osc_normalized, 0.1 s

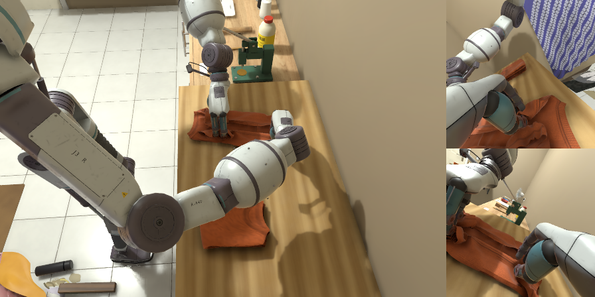R 669 -8 32, 0 31 -95, 21 93 30, 14, tips 21 41 153, 30 75 155, 6 75 154. L 469 31 31, 0 -17 -98, -8 98 -17, 12, tips 22 -41 153, 30 -74 155, 6 -74 155. Base. Camera 438 -731 922, 4 60 -80, 100 -7 0

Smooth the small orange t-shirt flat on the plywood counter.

[0.005, 0.012, 0.014, 0.000, 0.000, 0.000, 0.55, 0.000, -0.012, 0.003, -0.001, 0.014, 0.001, 0.000, 0.007, 0.000, 0.002, 0.010, 0.016, 0.000, 0.000, 0.000, 0.56, 0.000, 0.022, 0.001, 0.000, -0.020, 0.001, 0.000, -0.022, -0.001, 0.000, 0.000, 0.000]
